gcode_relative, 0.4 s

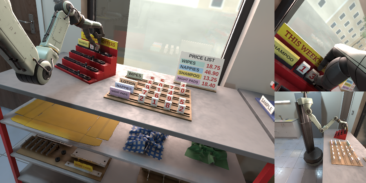R 574 434 1031, 39 1 -92, 86 34 37, 7, tips 19 37 149, 21 75 150, 9 52 85, -13 49 79. Base. Camera 173 -541 1269, 55 70 -46, 82 -56 14

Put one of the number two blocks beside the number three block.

G91 G1 X3.2 Y-64.3 Z41.3 A0.6 B0.6 C2.8 S11.2
M100 (thumb) -0.1 -2.4 0.0
M100 (index) -0.7 2.7 0.0
M100 (middle) -0.6 -0.1 2.8
M100 (ring) 0.0 0.1 1.0
